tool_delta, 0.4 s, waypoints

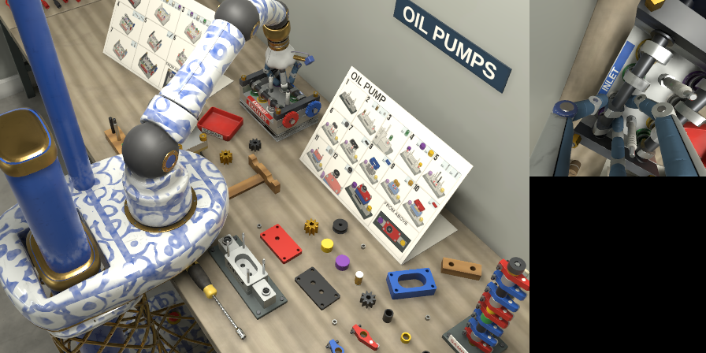R 64 1153 1403, 13 99 8, -82 15 -56, 28, tips 0 -24 147, 16 10 147, -19 11 147. Base. Camera 1236, 0 74 67, 100 -1 0

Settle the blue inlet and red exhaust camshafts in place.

R500500500500500500480t500500500i493494499m507496500 B500500500
